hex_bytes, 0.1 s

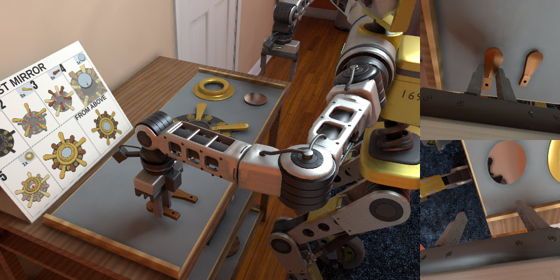R 233 582 1146, 0 100 0, -91 0 42, 90. L -102 618 571, -1 100 0, 47 1 88, 23. Base. Camera 1457, 0 60 80, 100 -1 0

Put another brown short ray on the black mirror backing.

8008008008008008002E985F9377ED7FD7FB967FFF800800800
